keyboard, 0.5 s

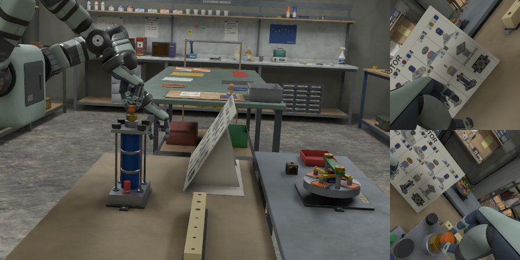R -172 220 1319, -1 100 0, 100 1 -5, 7, tips 13 25 104, 13 52 105, 6 38 52, -8 36 46. L -108 359 1535, 0 100 0, -100 0 7, 21, tips 13 -16 104, 13 -63 106, 5 -36 62, -9 -34 55. Base. Camera 502, 1 21 98, 100 -4 0

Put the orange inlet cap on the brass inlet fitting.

R> f8 x7
